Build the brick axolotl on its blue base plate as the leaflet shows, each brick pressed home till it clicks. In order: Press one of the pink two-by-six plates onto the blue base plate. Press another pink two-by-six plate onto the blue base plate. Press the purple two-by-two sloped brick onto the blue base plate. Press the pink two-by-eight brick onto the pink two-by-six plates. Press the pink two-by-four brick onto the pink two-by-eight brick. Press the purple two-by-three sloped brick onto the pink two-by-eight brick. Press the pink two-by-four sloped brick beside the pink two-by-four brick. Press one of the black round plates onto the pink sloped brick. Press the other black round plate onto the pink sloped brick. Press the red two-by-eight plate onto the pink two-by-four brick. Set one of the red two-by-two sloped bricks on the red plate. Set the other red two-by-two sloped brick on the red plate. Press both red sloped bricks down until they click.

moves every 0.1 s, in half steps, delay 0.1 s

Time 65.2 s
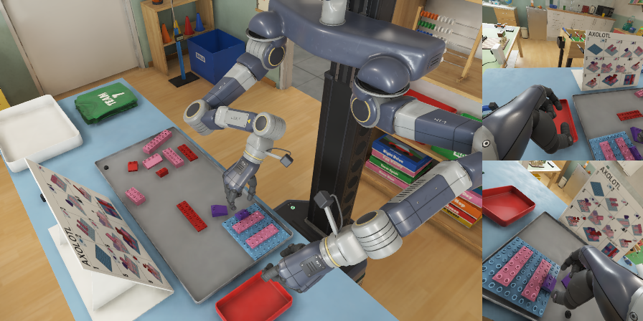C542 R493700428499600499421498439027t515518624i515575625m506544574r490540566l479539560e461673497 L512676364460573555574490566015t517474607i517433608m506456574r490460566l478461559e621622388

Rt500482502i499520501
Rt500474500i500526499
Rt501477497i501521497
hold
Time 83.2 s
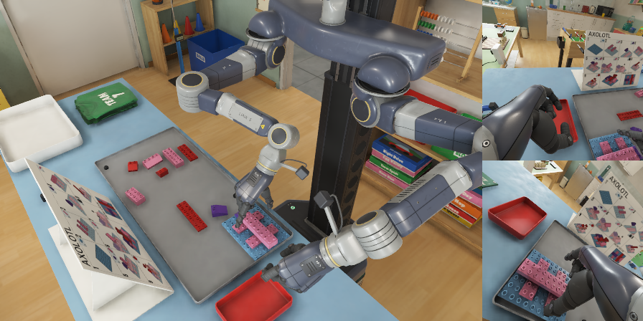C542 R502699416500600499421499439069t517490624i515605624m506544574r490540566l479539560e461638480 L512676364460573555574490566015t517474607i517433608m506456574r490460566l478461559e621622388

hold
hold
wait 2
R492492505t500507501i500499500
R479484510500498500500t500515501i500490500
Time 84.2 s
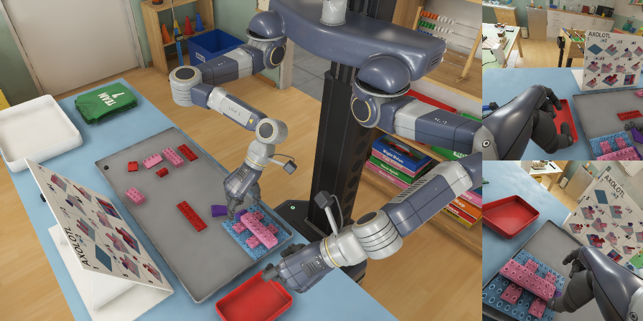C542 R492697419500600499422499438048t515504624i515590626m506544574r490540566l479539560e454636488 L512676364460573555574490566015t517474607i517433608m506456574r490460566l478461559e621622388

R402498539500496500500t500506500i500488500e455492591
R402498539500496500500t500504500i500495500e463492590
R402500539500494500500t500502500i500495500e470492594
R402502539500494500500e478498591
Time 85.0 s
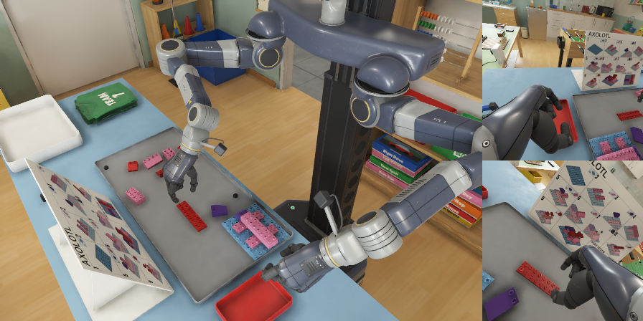C542 R445697436500600500427500431026t515518624i515575626m506544574r490540566l479539560e440633531 L512676364460573555574490566015t517474607i517433608m506456574r490460566l478461559e621622388

R402506539500494500500t500499500i500501500e502502556
R402508539498494500500t500499500e503502550
R406508538498496500500t500499500
R413510535500496502500
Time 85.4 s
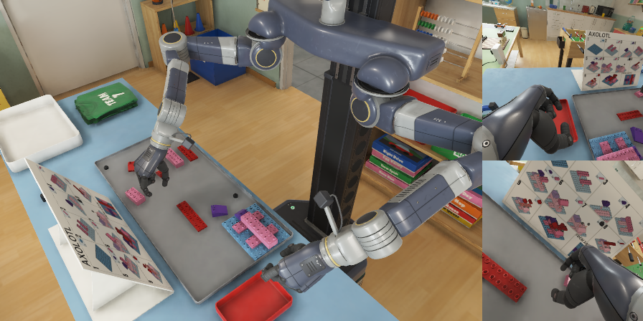C542 R426698443501600500430500429025t515518624i515574626m506544574r490540566l479539560e440633541 L512676364460573555574490566015t517474607i517433608m506456574r490460566l478461559e621622388

R429512528500496502500
R444514522e501508508
R465514516500498500500
R481510510
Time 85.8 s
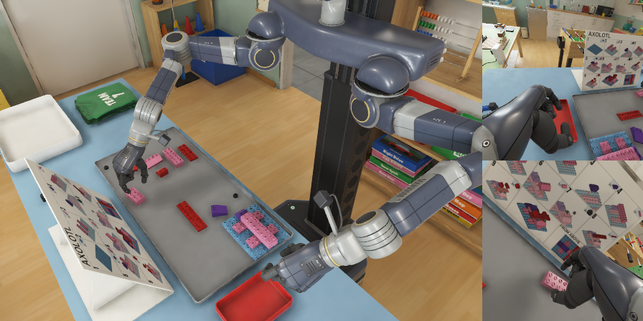C542 R409702450500600500432500427026t515518624i515575626m506544574r490540566l479539560e441636546 L512676364460573555574490567015t517474607i517433608m506456574r490460566l478461559e621623388

R492504505
hold
hold
hold
hold
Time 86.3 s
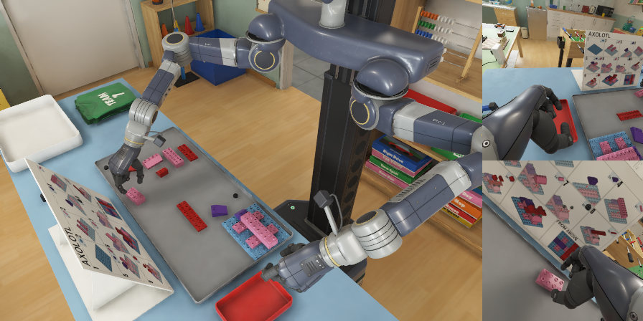C542 R407703450500600500432500427026t515518624i515575626m506544574r490540566l479539560e441637546 L512676364460573555574490566015t517474607i517433608m506456574r490460566l478461559e621623388

R502498500
hold
R502498500
hold
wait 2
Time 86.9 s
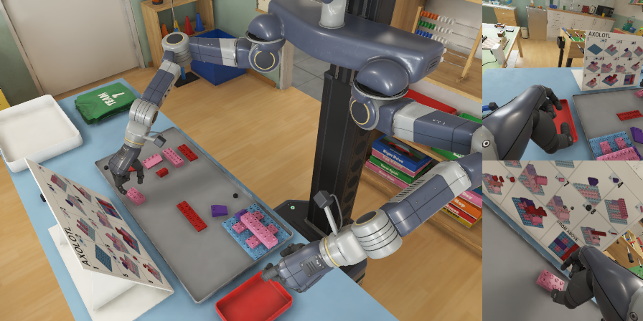C542 R407703450500600500432500427026t515518624i515575626m506544574r490540566l479539560e441637546 L512676364460573555574490566015t517474607i517433608m506456574r490460566l478461559e621623388

R502510502
R502522502e502508496
R502530502e499510492
R500532502
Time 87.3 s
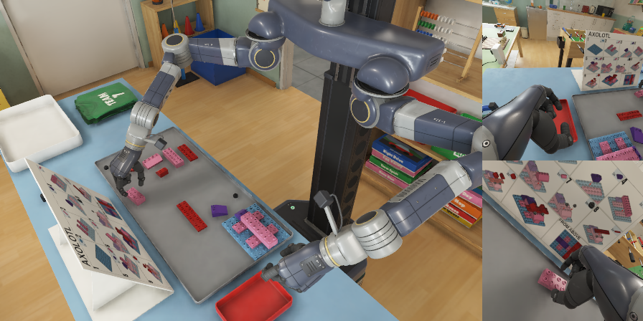C542 R407707450500600500432500427026t515518624i515575626m506544574r490540566l479539560e441638545 L512676364460573555574490566015t517474607i517433608m506456574r490460566l478461559e621622388

R500528502
R500518502
R502514502
R502510502
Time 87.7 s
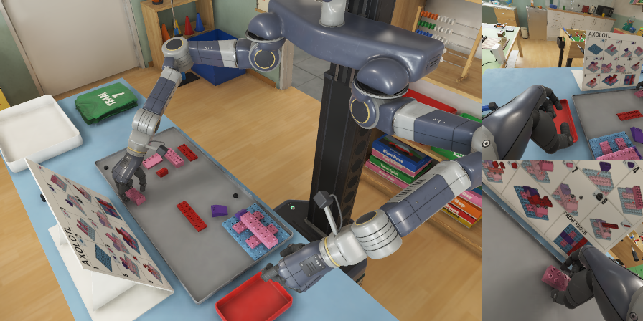C542 R407712450500600500432501427026t515518624i515575626m506544574r490540566l479539560e441641545 L512676364460573555574490566015t517474607i517433608m506456574r490460566l478461559e621622388

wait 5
R500498502
hold
hold
Rt500505500i500495500
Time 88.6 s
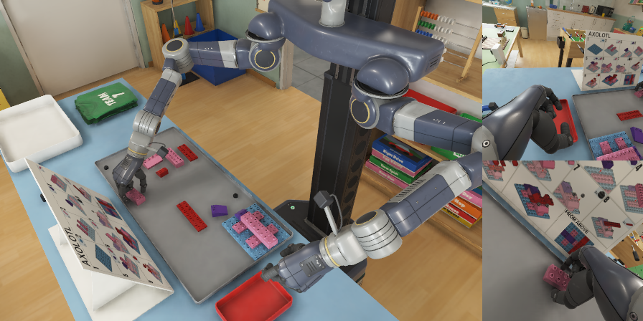C542 R407713450500600500432500427026t515518624i515575626m506544574r490540566l479539560e441642545 L512676364460573555574490566015t517474607i517433608m506456574r490460566l478461559e621622388

hold
Rt500505500i500495500
Rt500504500i500495500
Rt500504500i500495500
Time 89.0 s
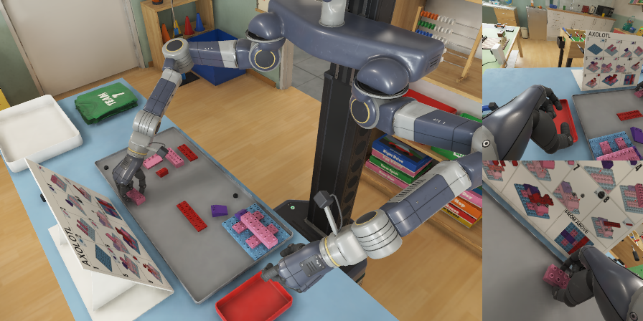C542 R407713450500600500432500427019t515523624i516570626m506544574r490540566l479539560e441642545 L512676364460573555574490566015t517474607i517433608m506456574r490460566l478461559e621622388

Rt500504500i500494500
Rt500503499i500496499
Rt501510498i501489497m500500498r500501498l500500498
Rt501518495i502482494m500500497r500500497l501500497
Rt502520494i503481494m500500497
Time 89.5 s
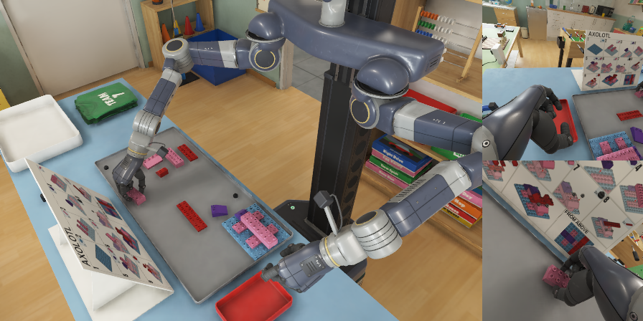C542 R407713450500600500432500427015t515525624i515567625m506544573r490540564l479539558e441642545 L512676364460573555574490566015t517474607i517433608m506456574r490460566l478461559e621622388

Rt502521494i503480494m500500497r500500497l501501497
Rm500500497r500500497
Rm500500497l500500498
Rm500500497r500500497l500500498
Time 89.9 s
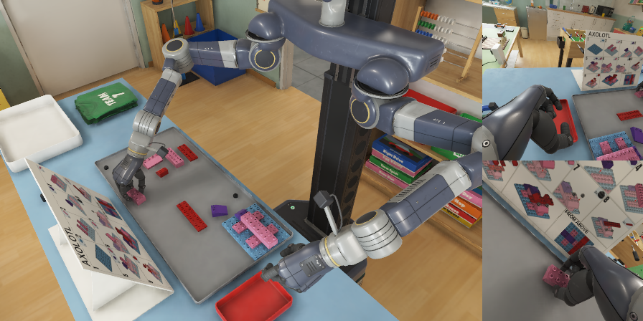C542 R407713450500600500432500427014t515526624i515567625m506544569r490540561l479540555e441642545 L512676364460573555574490566015t517474607i517433608m506456574r490460566l478461559e621622388

hold
R502492502m500500497r500501497l500501498
R502484502
R516474496500494500500m500500497r500501498l500501498
R539464486500484500500
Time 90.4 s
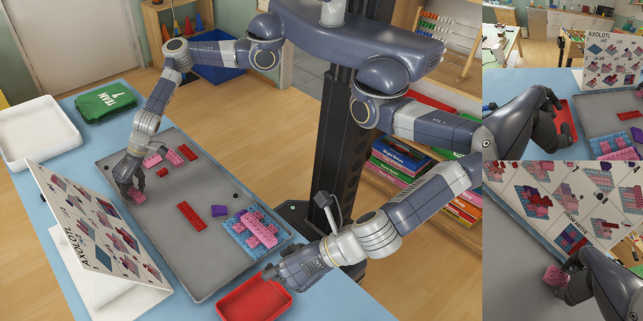C542 R408710450500600500432500426014t515526624i515567625m507544565r490541558l479541553e441640545 L512676364460573555574490566015t517474607i517433608m506456574r490460566l478461559e621622388

R562462477500476500500e497474494
R579466469500470500500m500501499r499501499l500501499e497476488
R591474464500464500500e498488484
R592480462498464500500e496494480
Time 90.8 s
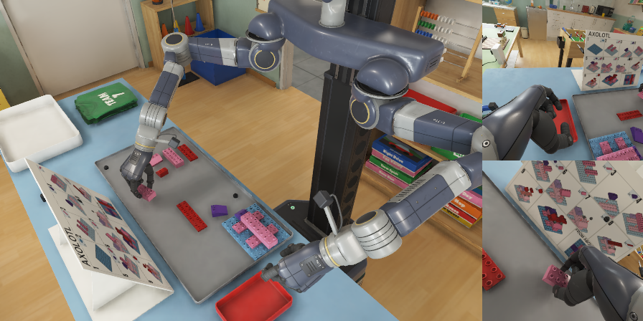C542 R422703444500600500448500414015t515526624i515567625m507544563r490542556l478542551e441636544 L512676364460573555574490566015t517474607i517433608m506456574r490460566l478461559e621622388

R591484464498464500500e495494474
R591486466500464498500
R591484464500464498500
R591490464500464500500e497500456
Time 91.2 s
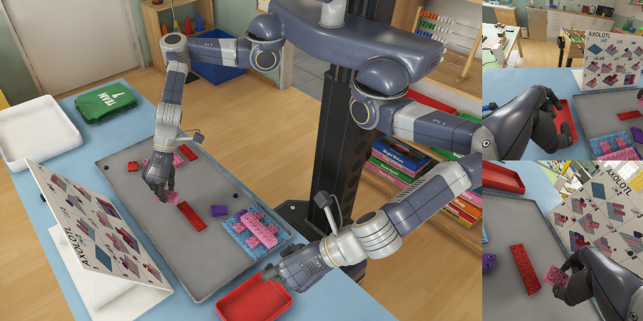C542 R442699436500600500474500403015t515526624i515567625m507545563r490542556l478542551e440635538 L512676364460573555574490566015t517474607i517433608m506456574r490460566l478461559e621623388

R591490464500464500500e497498456
R591492464500464500500e500506448
R591492464500464500500e502510445
R591492464498464498500e504508445
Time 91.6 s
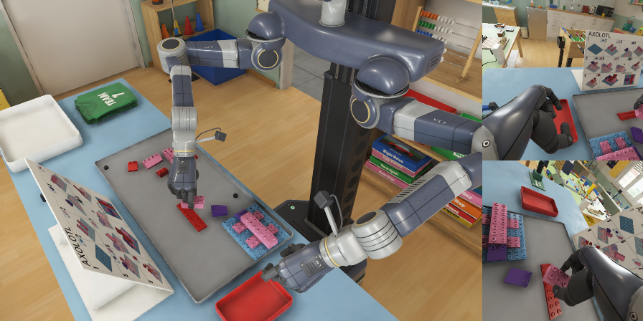C542 R462698427500600500502500400015t515526624i515567625m507545563r490542556l478542551e440635527 L512676364460573555574490566015t517474607i517433608m506456574r490460566l478461559e621622388

R591496466500464498500e508510439
R589496464500464500500e511510434
R589496464498464500500e515508432
R591496464498464500500e519510432
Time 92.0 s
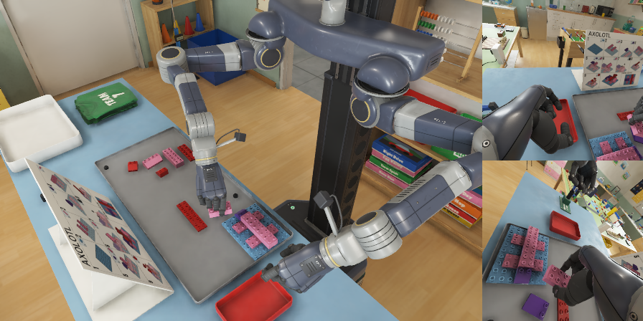C542 R482697419500600500529500404015t515526624i515567625m507545563r490542556l478542551e442637513 L512676364460573555574490566015t517474607i517433608m506456574r490460566l478461559e621622388

R589498466500464500500e525516429
R585500467500466498500e527514433
R572508474500472498500
R552514480498480500500
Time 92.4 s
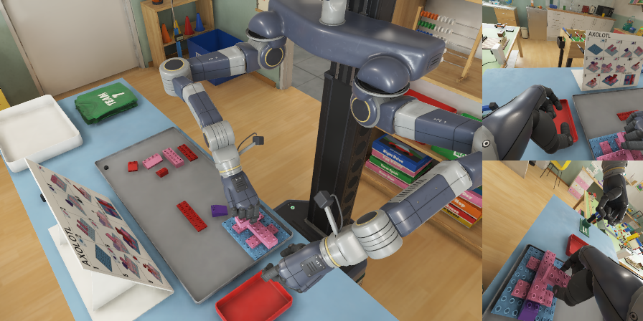C542 R502697411500600500553500415015t515526624i515567625m507545563r490542556l478542551e448640498 L512676364460573555574490566015t517474607i517433608m506456574r490460566l478461559e621622388

R531518491498488500500
R512520499
R502514502
R500506502
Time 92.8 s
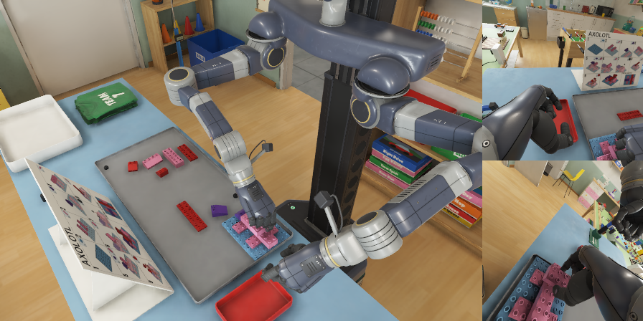C542 R507701409500600500560500420015t515526624i515567625m507545563r490542556l478542551e450643495 L512676364460573555574490566015t517474607i517433608m506456574r490460566l478461559e621622388

hold
hold
hold
R498502504500498500500
R499504506
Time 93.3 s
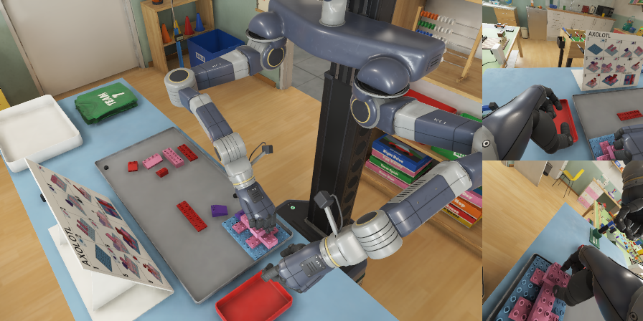C542 R507702409500600500559500420015t515526624i515567625m507545563r490542556l478542551e450643495 L512676364460573555574490566015t517474607i517433608m506456574r490460566l478461559e621622388

R498504504
R500502502
R500502502
R500502504
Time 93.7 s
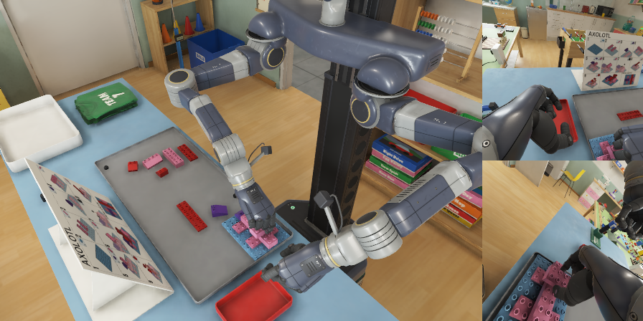C542 R507703409500600500560500420015t515526624i515567625m507545563r490542556l478542551e450644495 L512676364460573555574490566015t517474607i517433608m506456574r490460566l478461559e621622388

R500502504
R500502502
R500502502
R500502502
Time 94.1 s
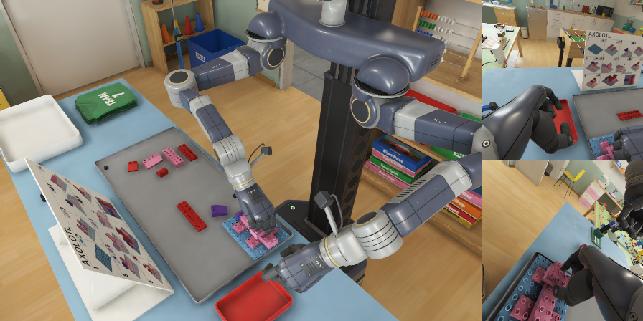C542 R507704409500600500560500420015t515526624i515567625m507545563r490542556l478542551e450645495 L512676364460573555574490566015t517474607i517433608m506456574r490460566l478461559e621622388

hold
hold
R500502502t502524492i504476491r500501500
Rt503534486i505467485
R500506502t503535486i505466485
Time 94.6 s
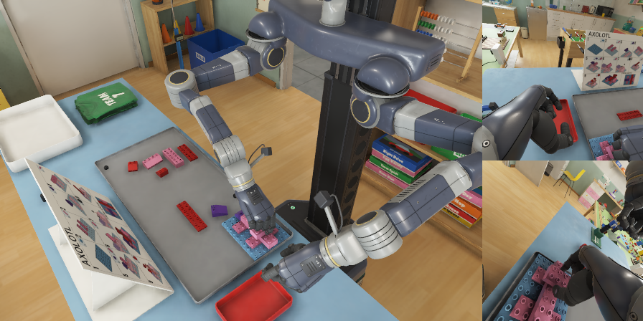C542 R507704409500600500560500420014t515526624i516566625m507545563r490542556l478542551e450645495 L512676364460573555574490566015t517474607i517433608m506456574r490460566l478461559e621622388

R502510502t503535486i505465484
R502514504500498500500
R500518504
R500520502
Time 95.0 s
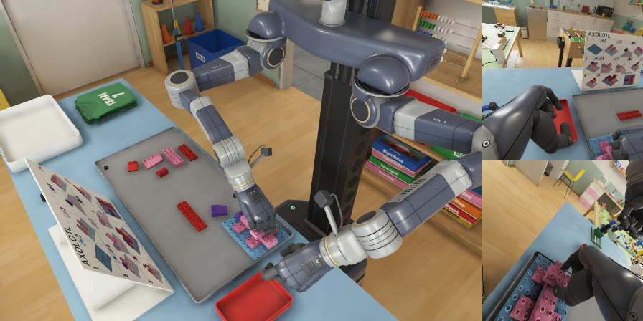C542 R507705409500600500560500420014t515526624i515566625m507545563r490543556l478542551e450645495 L512676364460573555574490566015t517474607i517433608m506456574r490460566l478461559e621622388

R500522502
hold
hold
R498512502e500498500
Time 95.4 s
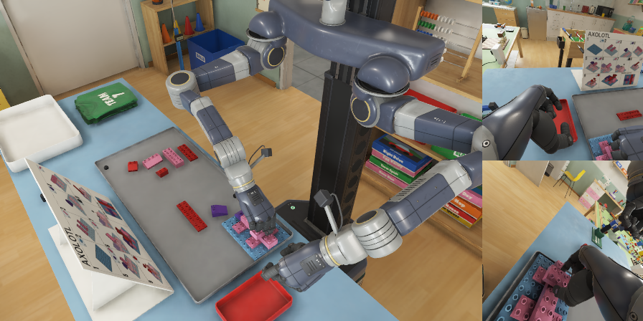C542 R507705409500600500561500420014t515526624i515566625m507545563r490543556l478542551e451646495 L512676364460573555574490566015t517474607i517433608m506456574r490460566l478461559e621622388

R498504502e498496502
R500502502
hold
hold
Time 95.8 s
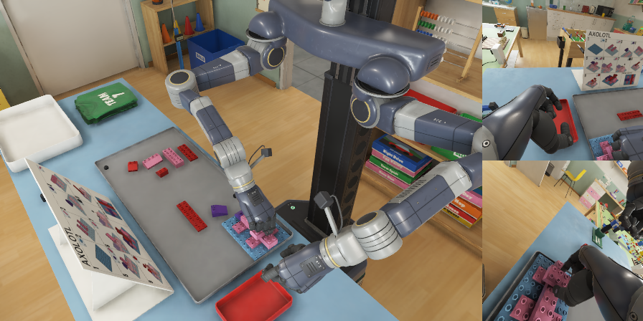C542 R507705409500600500561500421014t515526624i515566625m507545563r490543556l478542551e451645495 L512676364460573555574490566015t517474607i517433608m506456574r490460566l478461559e621622388

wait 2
R500504502
R500508502
R500512502
R500516502
R500520502
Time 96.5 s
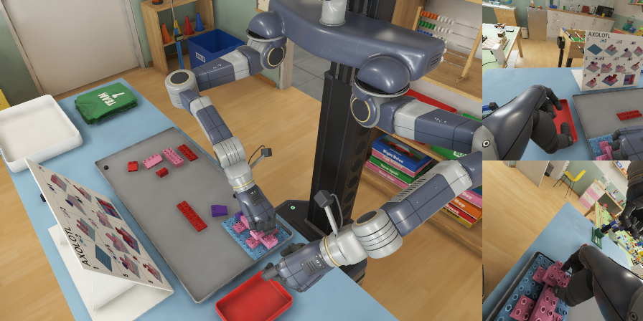C542 R507705409500600500561500420014t515526624i515565625m507545563r490543556l478542551e451645495 L512676364460573555574490566015t517474607i517433608m506456574r490460566l478461559e621622388

R500526502
R500530502
R500530502504500504500
R500530502509500505500
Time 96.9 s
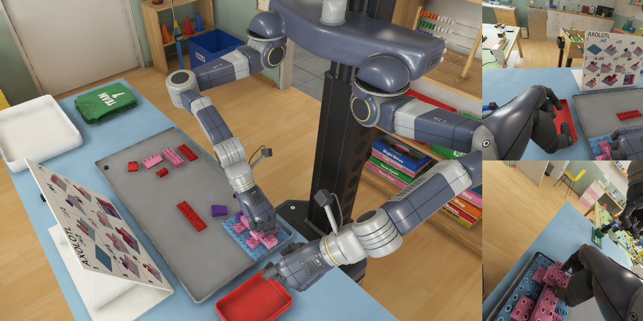C542 R507705409499600501560502420014t515525624i515565625m507545563r490543556l478542551e451645494 L512676364460573555574491566015t517474607i517433608m506456574r490460566l478461559e621622388

R498530502502500500500
R498528504493500495500
R497528506489498493500
R497530506489498493500
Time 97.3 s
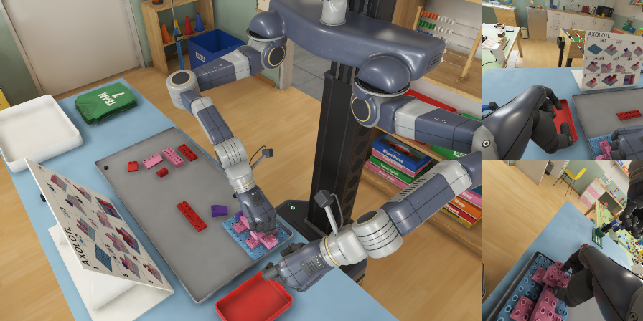C542 R507705409500600500560500420015t515525624i515565625m507545563r490543556l478542551e451645494 L512676364460573555574490566015t517474607i517433608m506456574r490460566l478461559e621622388

R498530504498500498500
R500530502504500502500
R500518502504500502500e503498494
R500504502
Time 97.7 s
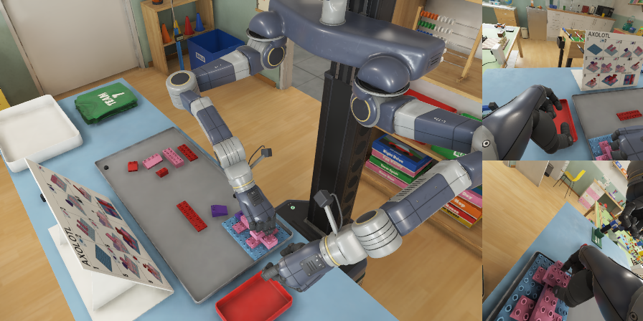C542 R507705409500600501560501420014t515526624i515565625m507545563r490543556l478542551e451645494 L512676364460573555574490566015t517474607i517433608m506456574r490460566l478461559e621622388

R500502504
hold
hold
hold
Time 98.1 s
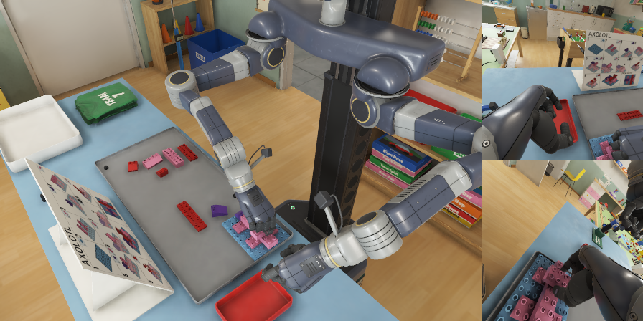C542 R507705409500600500560500420014t515525624i515565625m507545563r490543556l478542551e451645495 L512676364460573555574490566015t517474607i517433608m506456574r490460566l478461559e621622388

R500500502t503528491i505474490
Rt501510498i502491498
Rt500499500i499501500
Rt498498500i498502500
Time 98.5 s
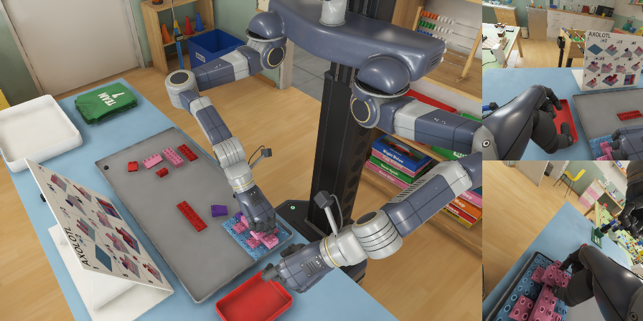C542 R507705409500600500560500420015t516525624i518566626m507545563r490543556l478542551e450645495 L512676364460573555574490567015t517474607i517432608m506456574r490460566l478461559e621622388

R500500504t499497500i499503500
Rt499496500i499503500
Rt500494500i499508500m500499505r500499502l501498502
Rt500496500i499509500m500498507r500498506l500499503
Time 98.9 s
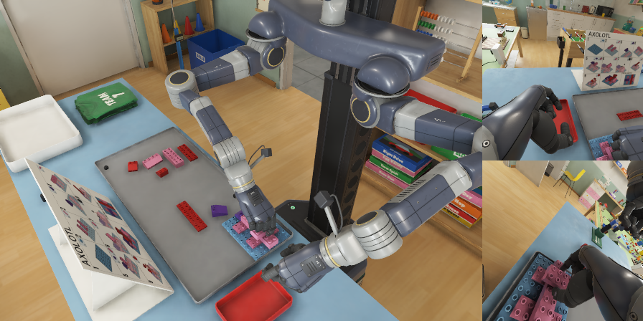C542 R507705409500600500560500420022t515520624i515570626m507544564r490542556l478542551e450645495 L512676364460573555574490566015t517474607i517433608m506456574r490460566l478461559e621622388

Ri499509499m500498508r500499505l501498506
Ri500502499m500500506r500499503l500499503
R500492502i500499500m500501504r500500502l501498503
R500480502i500497500r500500502l501499503
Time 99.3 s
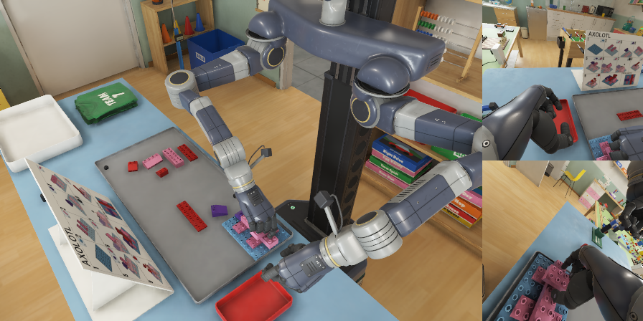C542 R507704409500600500560500420027t515518624i515577625m507543573r490541562l478539556e450645495 L512676364460573555574490566015t517474607i517433608m506456574r490460566l478461559e621622388

R491470509498504500500r500500502
R476464521500510500500i500499500m500500501r500500502
R455470535500518500500r500500502l500500501e475472545
R439484549500526500500r500500502e469474566
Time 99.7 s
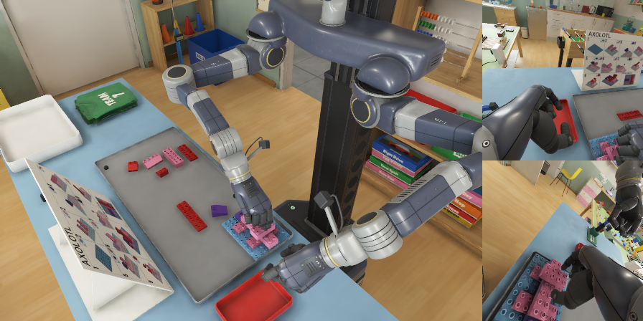C542 R502698413500600500554500416027t515518624i515576625m507544574r490541564l479539559e447640501 L512676364460573555574490566015t517474607i517433608m506456574r490460566l478461559e621622388

R430496558500530500500e470484578
R428502558500530500500e476492579
R430506556500530500500e482492576
R433510553502528500500e487492570
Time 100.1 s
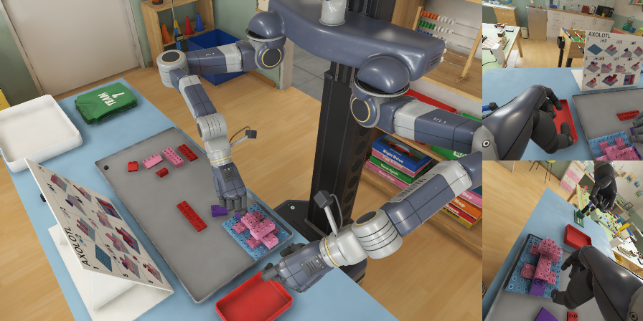C542 R488698423500600499536499407027t515518624i515576625m507544574r490541566l479539559e442638514 L512676364460573555574490566015t517474607i517433608m506456574r490460566l478461559e621622388

R443514548502524500500
R454516537500520500500
R469518527500514500500
R484516516500508502500
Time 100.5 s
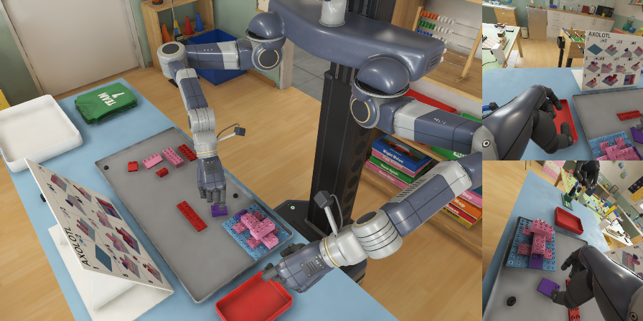C542 R476701432501600500519500402027t515518624i515576625m507544574r490541566l479539559e440638528 L512676364460573555574490566015t517474607i517433608m506456574r490460566l478461559e621622388

R495512507
R498506502
hold
hold
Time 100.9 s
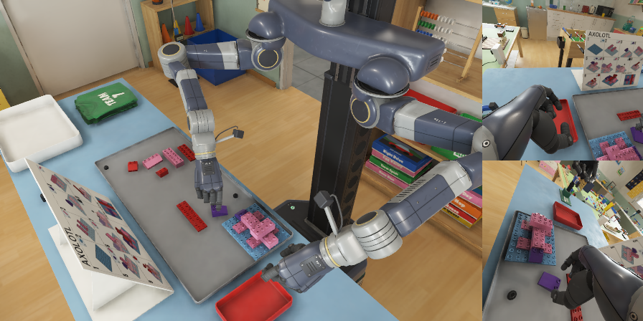C542 R474703433500600500517500401027t515518624i515576625m507544574r490541566l479539559e440639531 L512676364460573555574490566015t517474607i517433608m506456574r490460566l478461559e621622388

hold
R502510504
R502522504
R500530504
R500532502e502514496
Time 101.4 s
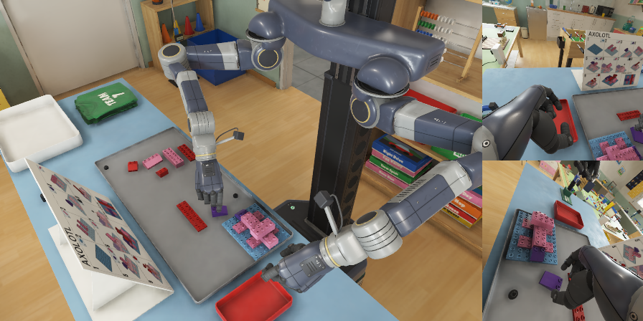C542 R474706434500600500517500402027t515518624i515576625m507544574r490541566l479539559e440640531 L512676364460573555574490566015t517474607i517433608m506456574r490460566l478461559e621622388

R500528502
R500520502
R500514502
R500508502
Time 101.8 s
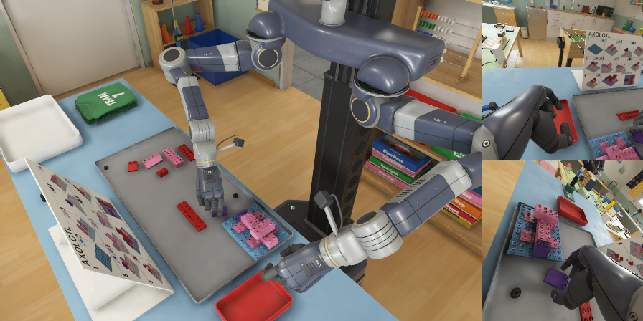C542 R474712434500600500517500402027t515518624i515576625m507544574r490541566l479539559e441644530 L512676364460573555574490566015t517474607i517433608m506456574r490460566l478461559e621622388

hold
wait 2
Rt500505500i500496500
hold
Ri500495500
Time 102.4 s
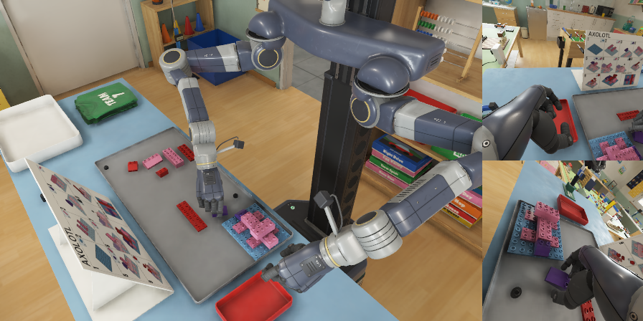C542 R474713434500600500517500402026t515518624i515575625m507544574r490541566l479539559e441644530 L512676364460573555574490566015t517474607i517433608m506456574r490460566l478461559e621622388

Rt500504500i500496500
Rt500504500i500496500
Ri500496500
Rt500504500i500495500
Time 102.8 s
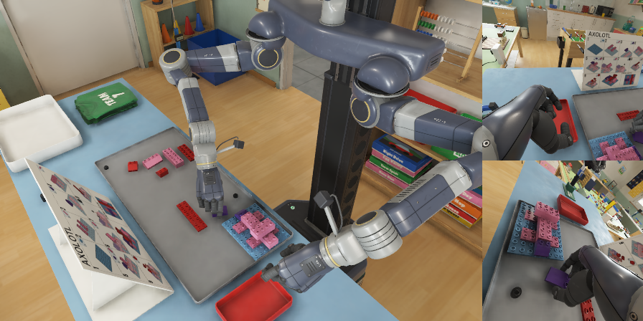C542 R474713434500600500517500402017t515524624i515569625m507544574r490541566l479539559e441644530 L512676364460573555574490566015t517474607i517433608m506456574r490460566l478461559e621622388

Rt500503499i500497499
Rt501510498i502490498m500500498r500500498l500501499
Rt502517495i503483495m500500497r500500497l501500497
Rt502519494i503481494
Rt501520494i502481494m500500497r500500497l501501497
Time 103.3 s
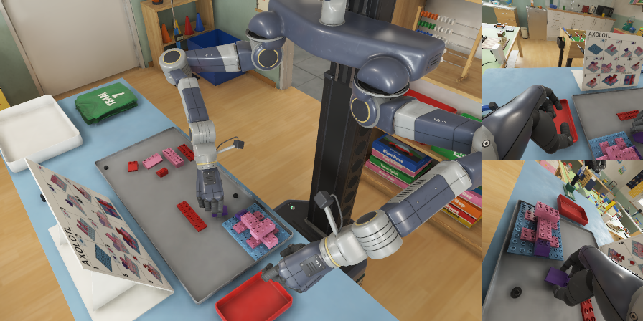C542 R474713434500600500517500402014t515526624i516567625m507544572r490541564l479539557e441644530 L512676364460573555574490566015t517474607i517433608m506456574r490460566l478461559e621622388

Rm500500497r500500497l501501497
Rm500500497
Rt502519495m500500497r500500497l500500498
R502494502
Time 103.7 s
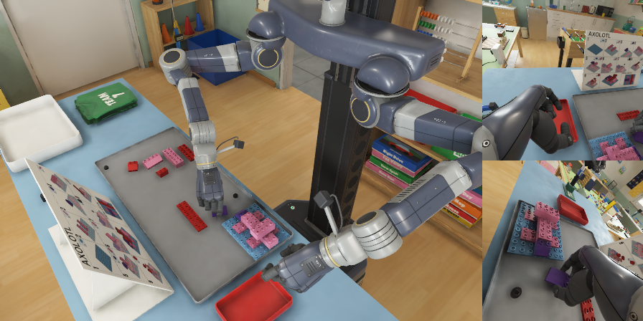C542 R474713434500600500517500402014t515526624i515567625m507544568r490541560l479540554e441644530 L512676364460573555574490566015t517474607i517433608m506456574r490460566l478461559e621622388

R502486502m500500497r500501497l500500498
R504474502500494500500
R508466499500482498500m500500497r500501498l500501498
R512466497500472500500
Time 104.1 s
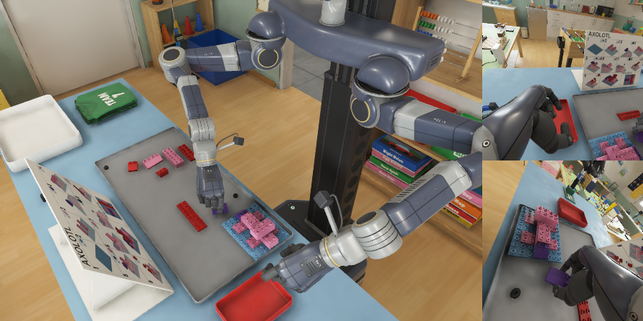C542 R475709434500600500521500402014t515526624i515567625m507544565r490541557l479540552e440643530 L512676364460573555574490566015t517474607i517433608m506456574r490460566l478461559e621622388

R513470495500466500500
R515474492500464500500m500501498r500501499l500501500
R515480492500464498500
R515484492500464498500e503510474
